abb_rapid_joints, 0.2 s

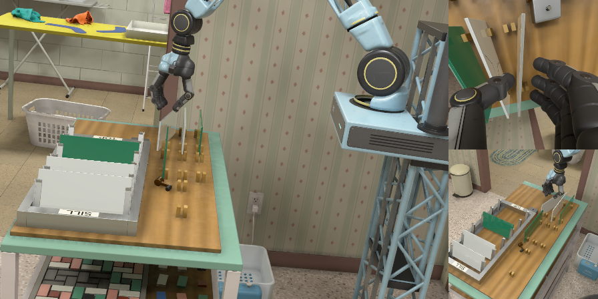R joints 19 36 2 107 1 31 -11, 699 -191 151, 11 -1 -99, 99 -11 11, 26, tips 0 -26 176, 30 24 178, 0 23 178, -30 23 178. Torso joints 613. Camera 424 1785 679, 3 -95 -32, -99 -8 13
MoveAbsJ [18.7,36.1,1.8,107.3,0.7,30.7,-11.4], vmax, fine, tool0;
g_MoveTo 25.8;
Set_thumb [0.0,-25.6,175.7];
Set_index [30.3,23.5,178.2];
Set_middle [0.0,23.5,177.8];
Set_ring [-30.3,23.4,177.8];
Set_torso [612.9];

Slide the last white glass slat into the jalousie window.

MoveAbsJ [18.0,36.8,1.3,107.7,0.3,29.5,-10.9], vmax, fine, tool0;
g_MoveTo 18.1;
Set_thumb [0.0,-20.6,175.7];
Set_index [30.3,18.5,178.2];
Set_middle [0.0,19.5,177.8];
Set_ring [-30.3,19.4,177.8];
